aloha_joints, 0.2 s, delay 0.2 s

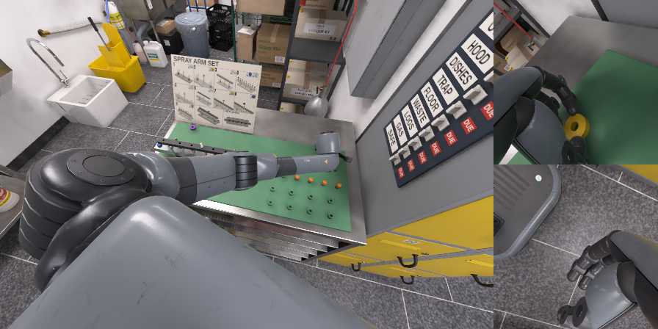R joints -37 12 -8 78 11 -55 -5, 13 -337 641, -78 0 -62, 62 1 -78, 32, tips 17 23 124, 26 71 125, 6 71 124, -15 71 121. L joints 48 0 -52 40 6 -50 61, 691 -14 891, 0 1 -100, -100 -3 0, 13, tips 17 -25 107, 26 -65 108, 6 -44 73, -13 -40 65. Torso joints 818. Base. Head 31 57. Camera 110 35 1559, 46 27 -84, 51 -86 0
[0.835, 0.007, -0.908, 0.707, 0.111, -0.878, 1.072, 0.14, 0.017, -0.025, 0.107, 0.026, -0.065, 0.108, 0.006, -0.044, 0.073, -0.013, -0.040, 0.065, -0.653, 0.213, -0.146, 1.358, 0.192, -0.959, -0.091, 0.33, 0.017, 0.023, 0.124, 0.026, 0.071, 0.125, 0.006, 0.071, 0.124, -0.015, 0.071, 0.121, 0.818, 0.000, 0.000, 0.000, 0.533, 1.001]

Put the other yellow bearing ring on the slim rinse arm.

[0.839, 0.003, -0.910, 0.694, 0.112, -0.871, 1.073, 0.09, 0.018, -0.028, 0.106, 0.026, -0.061, 0.108, 0.006, -0.044, 0.068, -0.013, -0.040, 0.060, -0.652, 0.213, -0.146, 1.358, 0.192, -0.960, -0.091, 0.32, 0.017, 0.023, 0.124, 0.026, 0.071, 0.124, 0.006, 0.070, 0.125, -0.015, 0.071, 0.121, 0.818, 0.000, 0.000, 0.000, 0.532, 1.000]
